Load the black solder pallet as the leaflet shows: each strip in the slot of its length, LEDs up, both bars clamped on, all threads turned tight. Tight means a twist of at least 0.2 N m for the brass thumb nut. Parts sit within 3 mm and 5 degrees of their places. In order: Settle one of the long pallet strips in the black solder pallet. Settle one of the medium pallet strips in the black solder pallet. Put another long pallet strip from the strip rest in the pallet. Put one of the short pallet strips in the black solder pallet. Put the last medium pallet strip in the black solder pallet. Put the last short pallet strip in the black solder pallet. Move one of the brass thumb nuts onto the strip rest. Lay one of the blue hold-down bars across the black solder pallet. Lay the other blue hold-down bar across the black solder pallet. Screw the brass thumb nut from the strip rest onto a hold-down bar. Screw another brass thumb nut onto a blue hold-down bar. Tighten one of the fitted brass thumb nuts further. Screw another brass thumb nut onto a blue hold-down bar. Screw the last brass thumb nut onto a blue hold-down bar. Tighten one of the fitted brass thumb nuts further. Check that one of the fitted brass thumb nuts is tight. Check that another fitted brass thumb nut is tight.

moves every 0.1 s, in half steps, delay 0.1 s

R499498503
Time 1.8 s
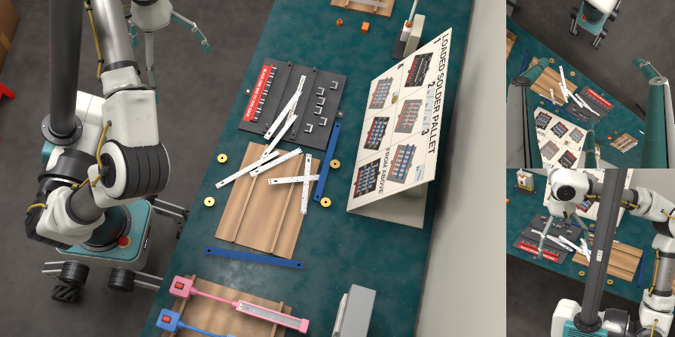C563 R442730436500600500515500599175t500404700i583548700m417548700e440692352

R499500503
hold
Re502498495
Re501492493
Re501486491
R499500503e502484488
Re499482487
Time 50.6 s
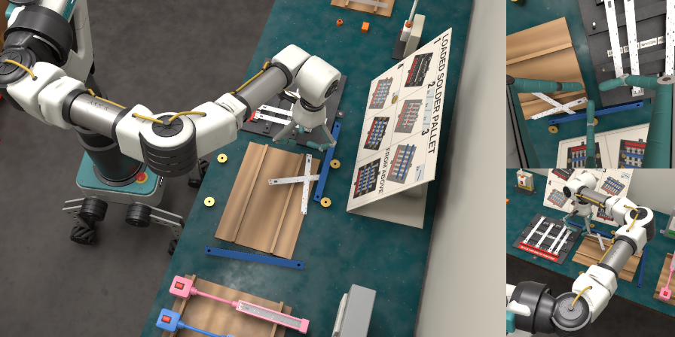C563 R519804422489599502592510539033t500477668i520511667m480511668e451710374

R532496417488584514500
R525496440490562508500
R511496465493536505500
hold
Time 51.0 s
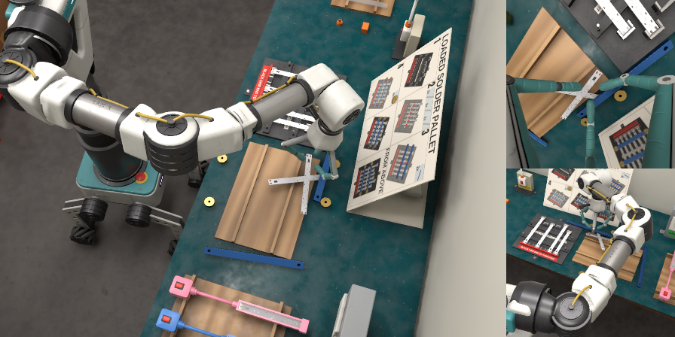C563 R524804409482598503598518494033t500477668i520511667m480511668e452712375

R500498496
hold
hold
hold
R494512502
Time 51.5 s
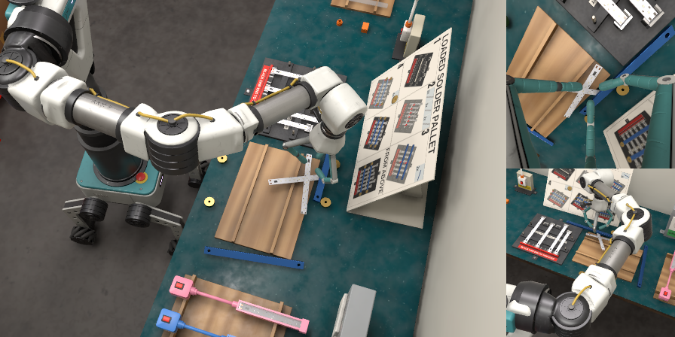C563 R525804407482598503598518489033t500477668i520511667m480511668e452713376

R493526503500502500500
R490540502e506520504
R490542502
R491536504498500501500
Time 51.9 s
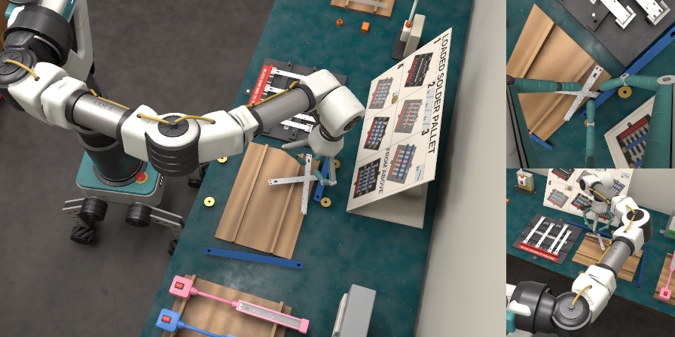C563 R524808407482598503598519488033t500477668i520511667m480511668e452714376

R493528503
R494516502
R496508502500500500500
hold
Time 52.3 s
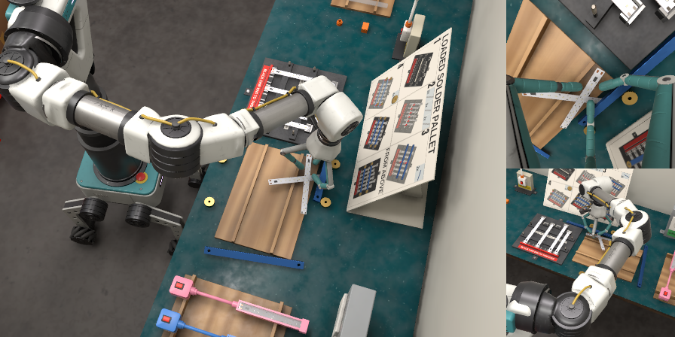C563 R523813407481598502597519488033t500477668i520511667m480511668e453716376

hold
hold
Rt500503500i498499500m503499500
Rt500505500i496498500m504497500
Rt500505500i496498500m504497500
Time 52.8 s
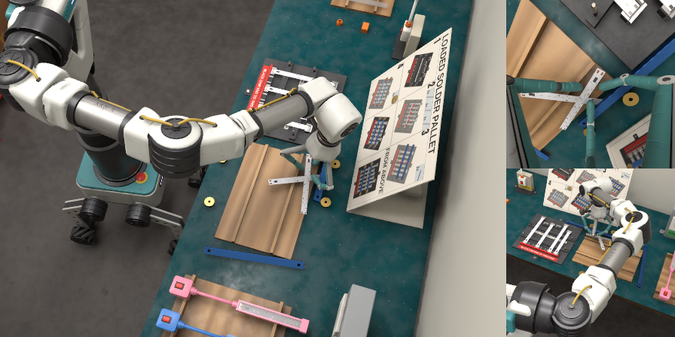C563 R523814407481598503597519488032t500478668i519511667m481511668e453716376

Rt500505500i496498500m504497500
Rt500505500i496497500m505498500
Rt500505500i496497500m505498500
Rt500499500i496497500m499500500
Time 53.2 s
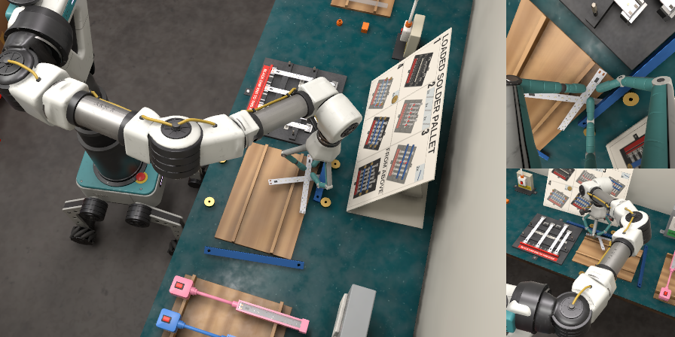C563 R523814407481598503597519488019t500485668i514509668m486508668e453717376

Ri496498500
Ri495497500
Ri496498500
Ri496497500
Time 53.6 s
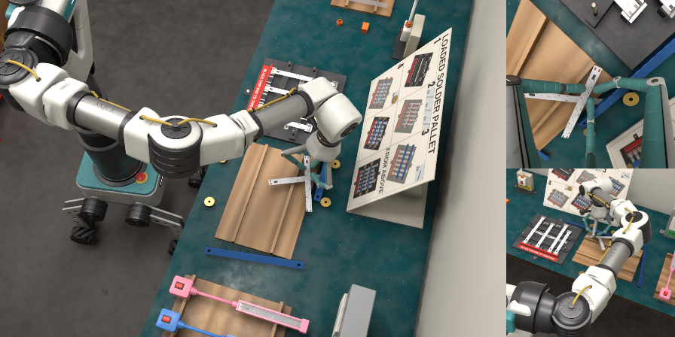C563 R523814407481598503597519488016t500484668i509505668m486508668e453716376

Ri496497500
Ri496498500
Rt500503498i498499498m504498498
Rt500503500i498499500m503499500
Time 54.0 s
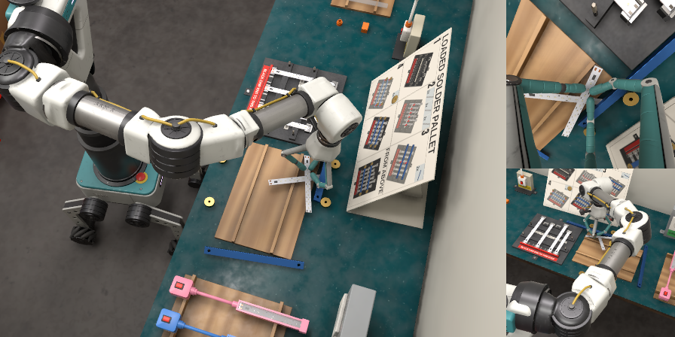C563 R523814407481598503597519488012t500484668i504502668m486508668e453716376

Rt500505500m504498500
Rt500504501m504498501
Rt500505500m504497500
Rt500505500m504497500
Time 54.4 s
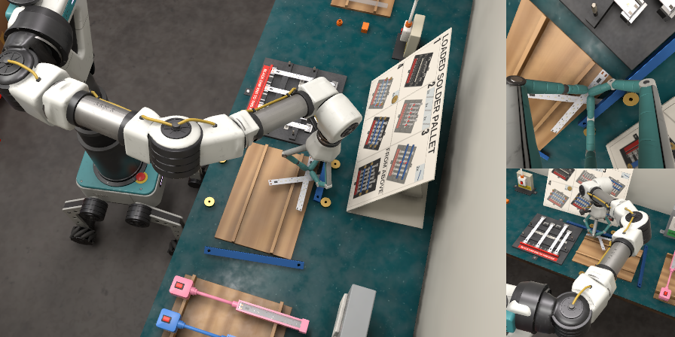C563 R523814407481598503597519488004t500489668i502501668m490506668e453716376

Rt500505500m505497500
Rt500506500
Rt500502499m501499499
Rt500504497i495497497m505497497
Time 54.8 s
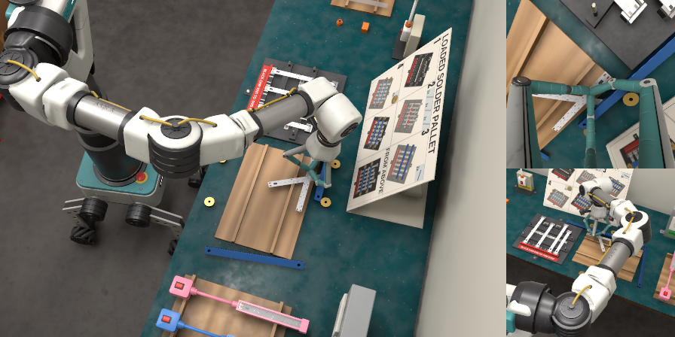C563 R523814407481598503597519488000t500493669i504502669m494504669e453716376

Rt500505496i494497496m505497496
hold
Ri493496497
hold
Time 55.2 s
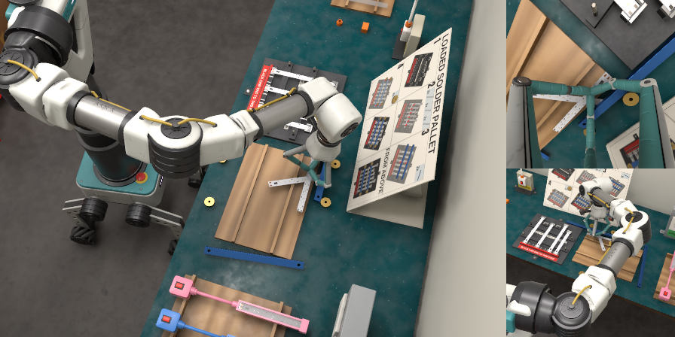C563 R523814407481598503597519488000t500494668i503502668m493504668e453716376

Ri495497497
hold
hold
Rt500502498i497498497m503498498
Rt500495499i505502499m497502499
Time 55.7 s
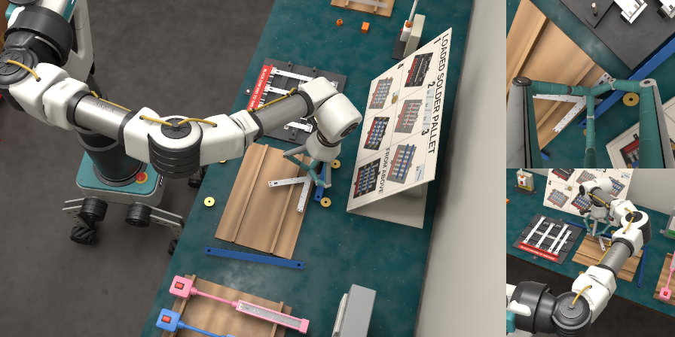C563 R523814407481598503597519488000t500494668i503502668m494503668e453716376

Rt500487500i513507500m489506500
Rt500485500i515509500m487508500
hold
Rm496502501
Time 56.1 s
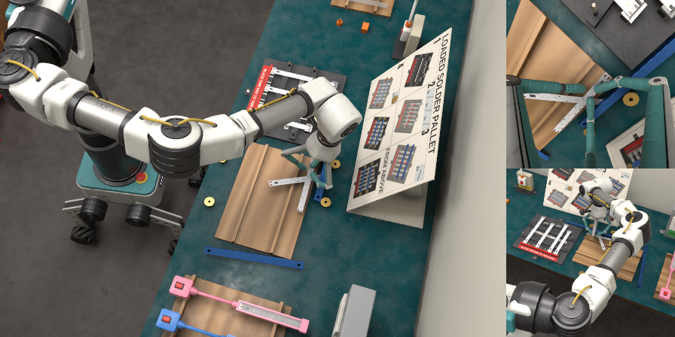C563 R523814407481598503597519488023t500481667i515509668m484509667e453716376

hold
hold
hold
hold
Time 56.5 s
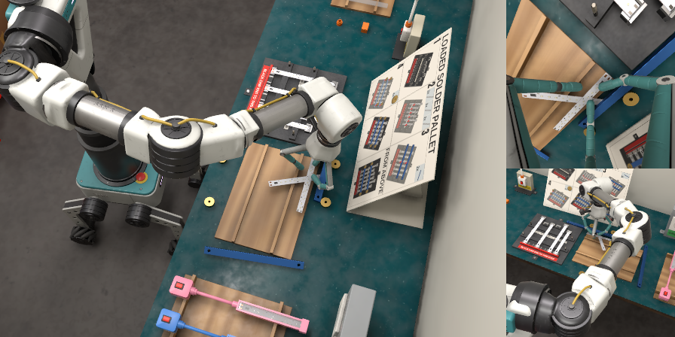C563 R523814407481598503597519488032t500477667i519511667m481511668e453716376

R499476503
R500456496499502498500m500501500
R496446465500514494500
R491452432497526488500e461470438
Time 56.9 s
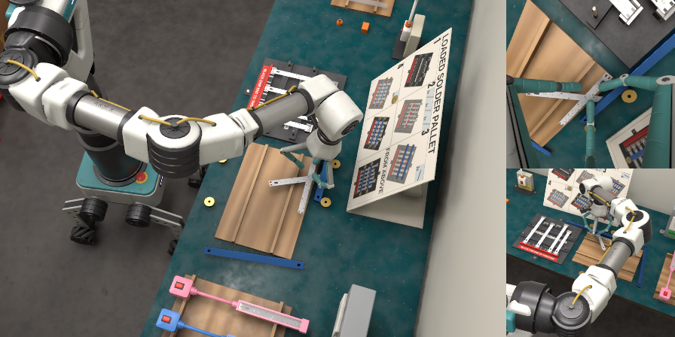C563 R523810407482598503597518488032t500477667i519511667m481511668e452715376

R489466418499532487500e457472434
R490480424499528487500e460484441
R493490453499520492500
R494496476m500499500
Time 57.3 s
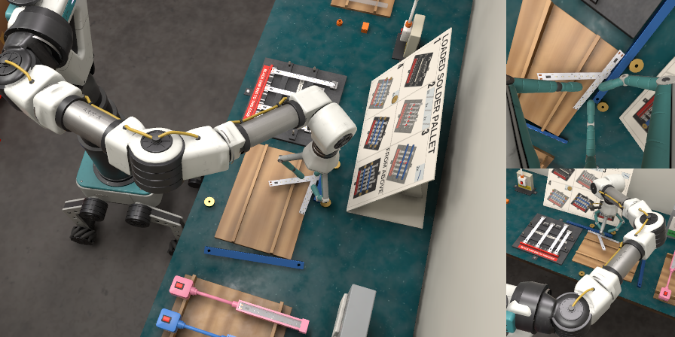C563 R523805396488599504596513474032t500477667i519511667m481512668e446710366

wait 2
R499496503500500500500
hold
R498498501500502500500
R496500495498518501500
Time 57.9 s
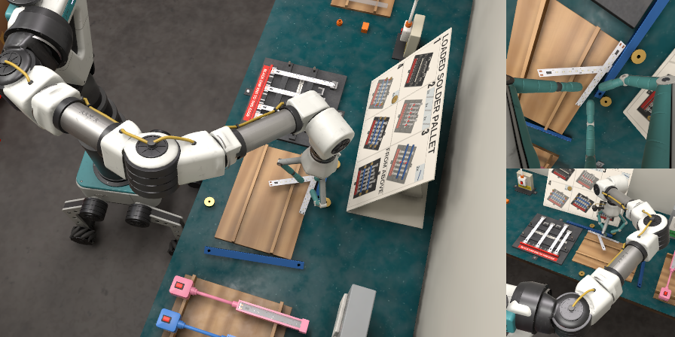C563 R523805393490599504595511469032t500477667i519511667m481511668e444710363

R493500488496538502500
R490502480493568505500
R487502473490592506500e496496495
R486504467489610509500e494492496
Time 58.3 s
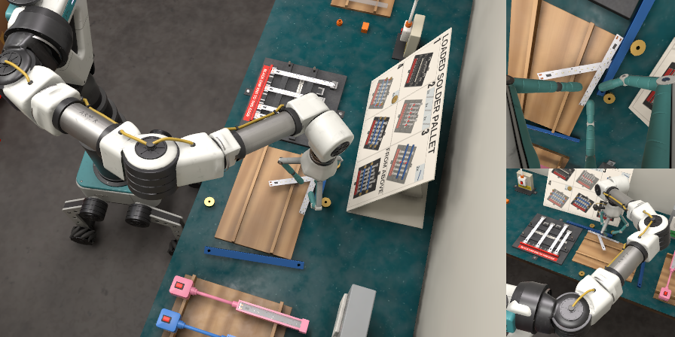C563 R522806391490599504588511454032t500477667i519511667m481511668e443710362

R484506463489616509500e493490494
R483514464488614507500
R482522468488602507500
R485532480492572506500
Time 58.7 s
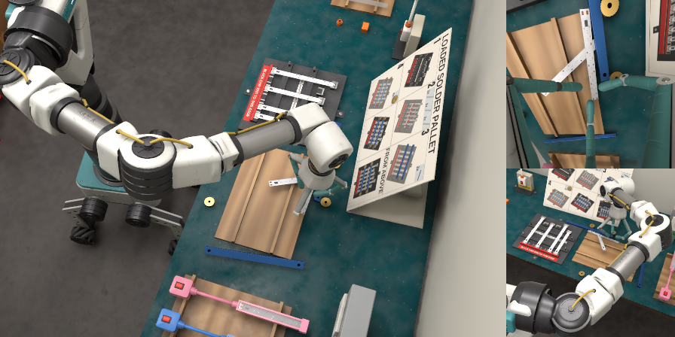C563 R520807386488599505545510411032t500477667i519511667m481511668e442708361

R488538492
R491538499
R494532502498506501500
hold
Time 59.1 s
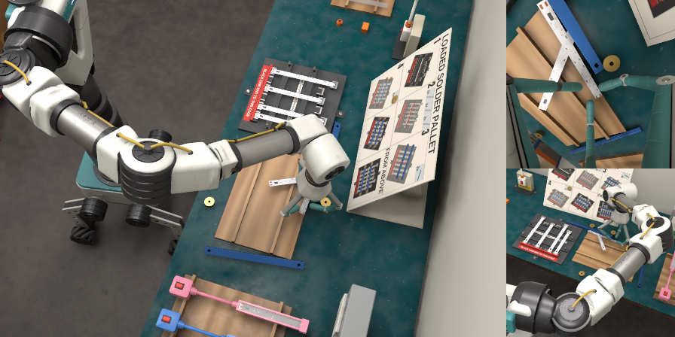C563 R518813383487599506515508401032t500477667i519511667m481511668e442711360

R497508503
hold
hold
hold
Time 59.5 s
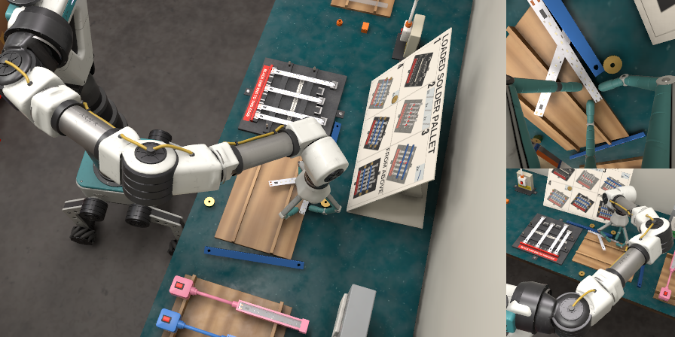C563 R518816383487599505514507401032t500477667i519511667m481511668e442712360

Rt500502500i498498500m503499500
Rt500504500i496497500m505498500
Rt500504500m504498500
Rt500504500i496498500m504497500
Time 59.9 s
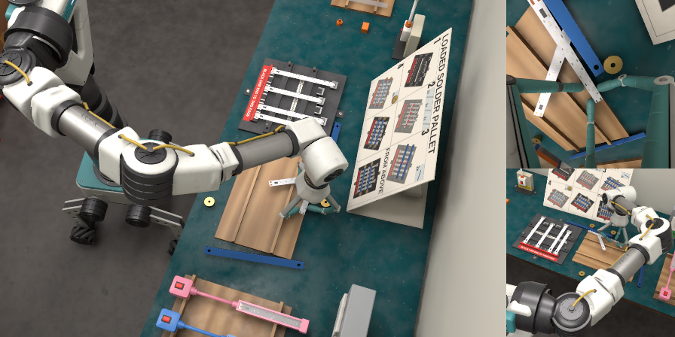C563 R518816383487599505514507401025t500480667i516509667m484509668e442712360

Rt500504500i496498500m504497500
Rt500504501i500500501m505498500
Rt500504501i501500500m505498500
Rt500505500m505498499
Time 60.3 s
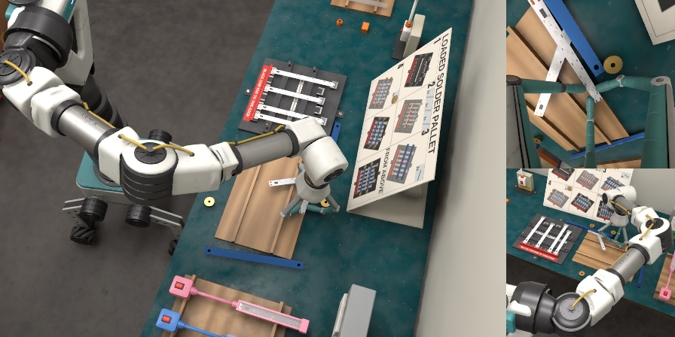C563 R518815383487599505515507401018t500485668i515509668m488506668e442712360

Rt500506499m505498499
Rt500506499m505498499
Rt500505500m505498500
Rt500505500i499500499m505498500
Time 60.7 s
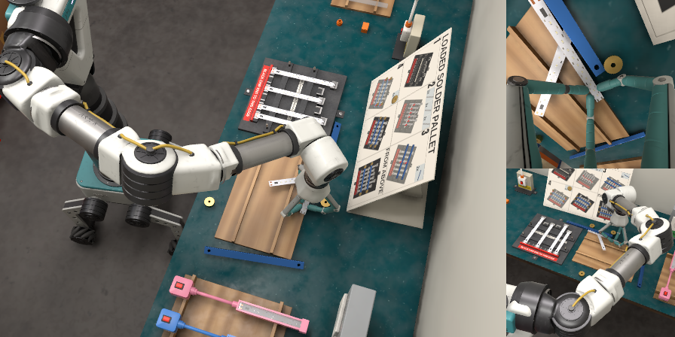C563 R518815383487599505515507401012t500491667i517509668m493504668e442712360

Rt500505500m505498500
Rt500501499m501500499
Rt500502498i495497498m503498497
Rt500503498m504498497
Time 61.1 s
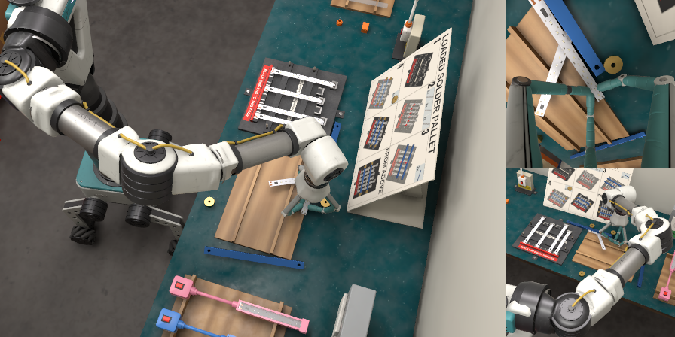C563 R518815383487599505515507401009t500493667i518510668m495503668e442712360

hold
Ri495498498
Ri497499499m503497498
hold
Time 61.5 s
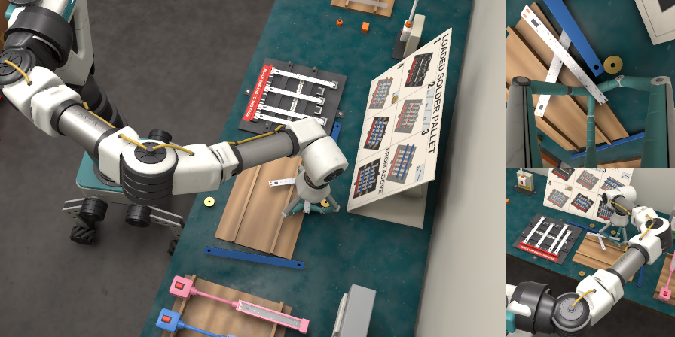C563 R518816383487599505515507401005t500494667i514508666m496503667e442712360

Ri499500500m502498499
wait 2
R496494500
R494492496
R489492489
R487492486i498499499
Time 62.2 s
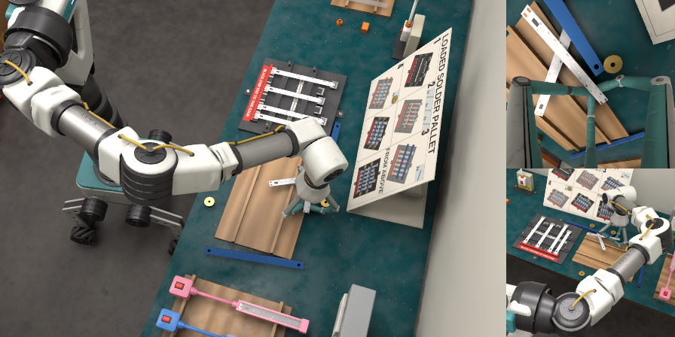C563 R518815383487599505515507401005t500495667i514508667m496503667e442712360

R486494482
R484496478
R484496477t500503501i497499501m502498500
R482496473e487498486
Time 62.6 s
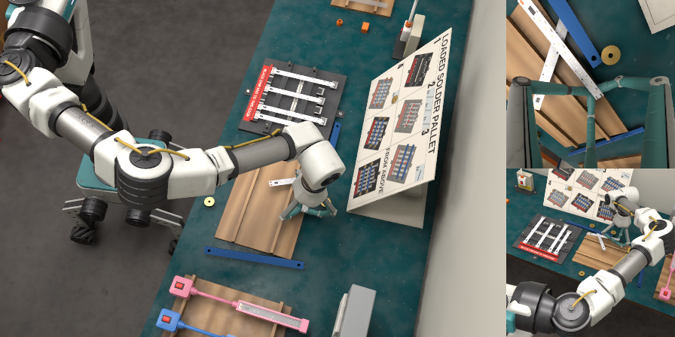C563 R516815380487599505514507401004t500495667i512507666m496503667e440711358

R482496468i497498501m502498500e485498485
R483496464i496498500e482498484
R481498465i496498500
R485498474i496498500
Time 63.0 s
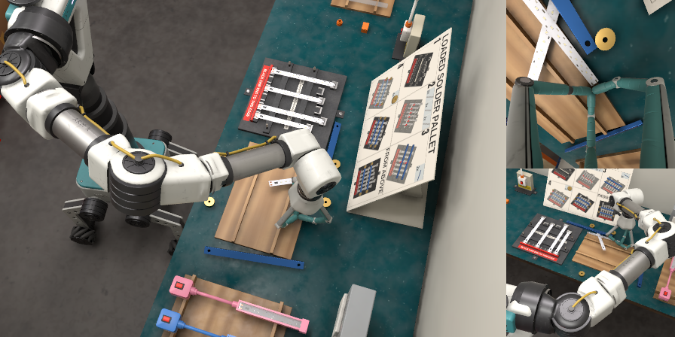C563 R513815375487599505515507401000t500496669i508505667m496504669e437711355

Ri496497500
Ri495497500
Rt500503497i498499498m503497497
Rt500504497i497498497m505497496
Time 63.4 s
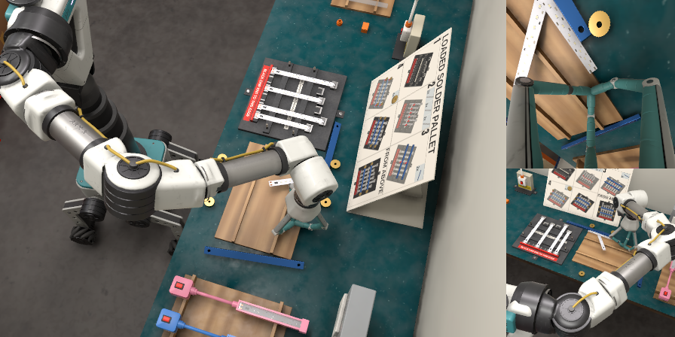C563 R512815371487599505515507401000t500495669i506503669m495504669e435711353

R503488507501500502500t500501498i500500498m502499497
R509476516502498504500t500492499i506504500m493503499
R524474531503494507500t500484499i512507500m486507499
R539482546505492513500t500484500i512507500m486508500
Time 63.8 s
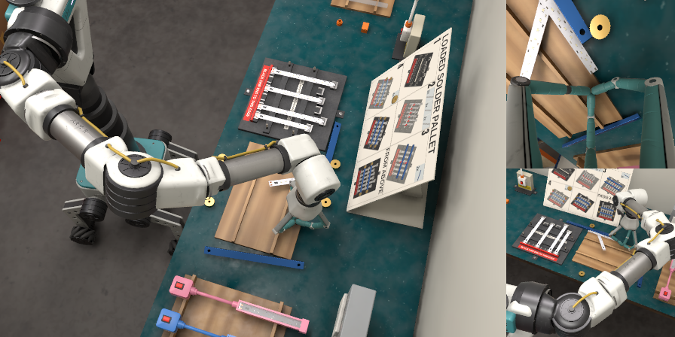C563 R512813372485599506515508401008t500490667i510506667m492505667e436710354

R542498554508490514500i507504500
R540510555508490514500t500498500m497501500
R524518542506492510500
R509520527
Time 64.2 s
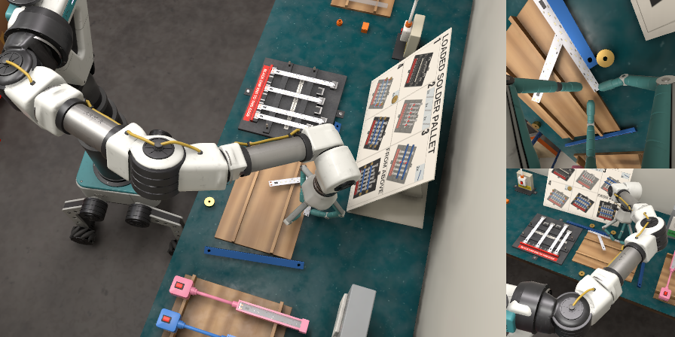C563 R519813380478597509519513403032t500478667i519511667m480511667e445714364

R499518513
hold
hold
hold
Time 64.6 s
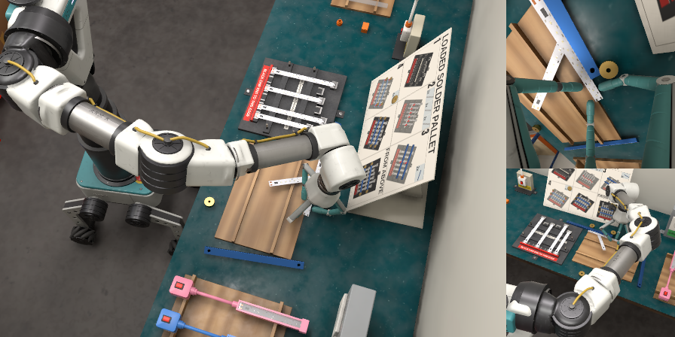C563 R519816382476597510520515403032t500478667i519511667m480511667e448717368

Rt500501500i499500500m501500500
Rt500505500i496498500m504498500
hold
Rt500505500i496497500m504498500
Rt500505500i496497500m504498500
Ri496497500m504498500
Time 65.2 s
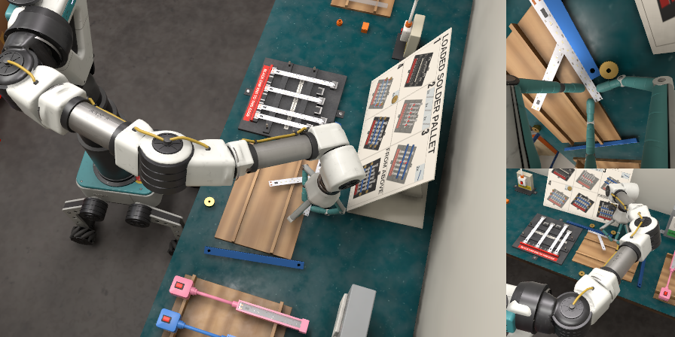C563 R519816382476597510520515403023t500483667i515509667m484509667e448717368

Rt500505500i501500500m504498500
Rt500505500m504498500
Rt500505500i500500499m504498500
Rt500505500m504498500
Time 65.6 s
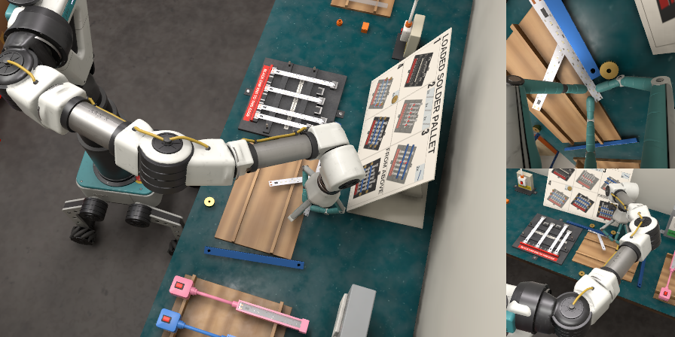C563 R519815383476597510520515403016t500487668i515508668m489506667e448717368

Rt500505500m504498500
Rt500505500i499500500m504498500
Rt500505500m505498500
Rt500506499m505498500
